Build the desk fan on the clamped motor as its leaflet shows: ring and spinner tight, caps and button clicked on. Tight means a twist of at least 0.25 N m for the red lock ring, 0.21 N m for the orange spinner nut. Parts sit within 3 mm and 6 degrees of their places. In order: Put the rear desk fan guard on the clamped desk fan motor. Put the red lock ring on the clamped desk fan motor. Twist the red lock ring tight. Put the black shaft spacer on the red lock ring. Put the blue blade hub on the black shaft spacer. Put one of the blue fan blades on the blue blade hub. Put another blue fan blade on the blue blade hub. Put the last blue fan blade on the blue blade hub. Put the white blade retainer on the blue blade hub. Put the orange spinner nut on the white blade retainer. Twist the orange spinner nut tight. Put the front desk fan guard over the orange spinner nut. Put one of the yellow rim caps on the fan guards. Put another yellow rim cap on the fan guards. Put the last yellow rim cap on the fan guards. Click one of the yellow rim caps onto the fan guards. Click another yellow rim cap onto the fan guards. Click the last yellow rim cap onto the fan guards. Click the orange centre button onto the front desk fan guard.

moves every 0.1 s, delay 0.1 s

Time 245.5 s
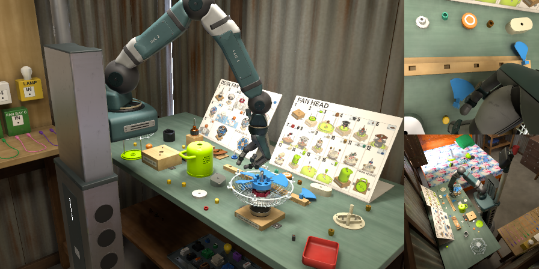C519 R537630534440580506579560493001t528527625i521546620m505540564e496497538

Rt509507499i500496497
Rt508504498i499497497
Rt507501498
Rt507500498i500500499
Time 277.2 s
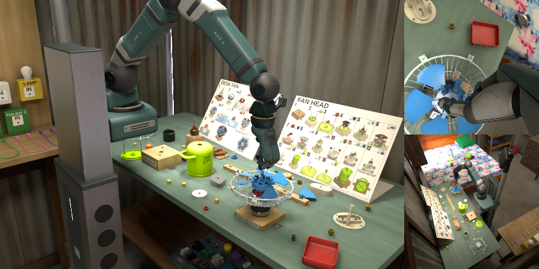C519 R539607488475580554534560428000t551536621i520541616m505540564e482491516

R505506494500502500500
R510511489500504500500
R513515486500506500500
R512517488500505500500
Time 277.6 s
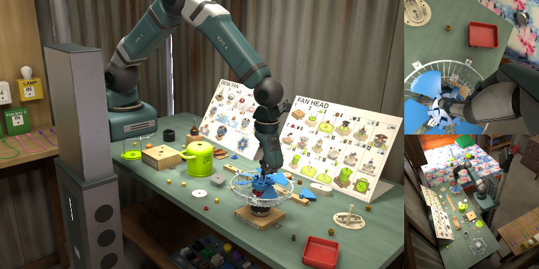C519 R543611484478580556530560426000t551536621i520541616m505540564e486496513

R509517491500504500500
R505516494
R503515497
R501512499
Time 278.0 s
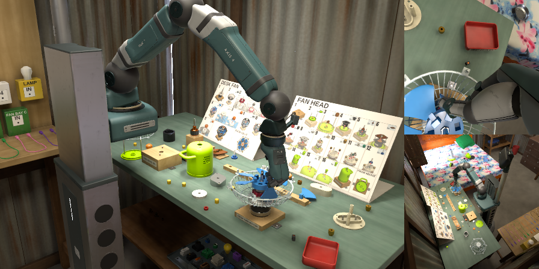C519 R546618481479580557527560425000t551536621i520541616m505540564e490502510

R501509500
R500506500
R500504500
R500502500
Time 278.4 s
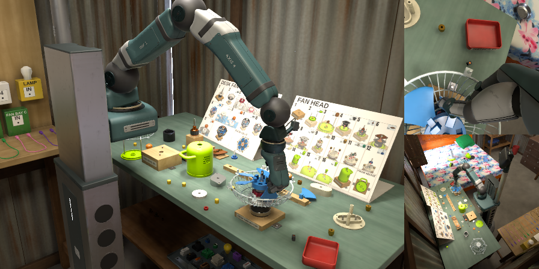C519 R546622481479580557527560425000t551536621i520541616m505540564e491504509

hold
hold
R500500501t500498500
R501500502
hold
